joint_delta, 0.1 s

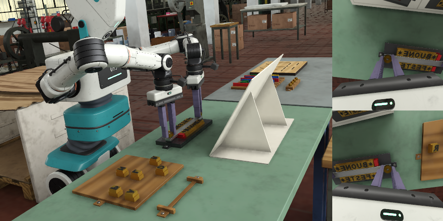R joints 117 25 -111 110 -70 74 103, 392 -72 39, 0 0 -100, -42 -91 0, 27. L joints 100 42 -94 109 98 -90 -104, 425 162 38, 0 0 -100, 14 -99 0, 27. Torso joints 288. Camera 908 -1158 496, -41 86 -30, 91 40 -10

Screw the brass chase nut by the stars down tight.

R533486462501525467761491 L487501517499494490226491
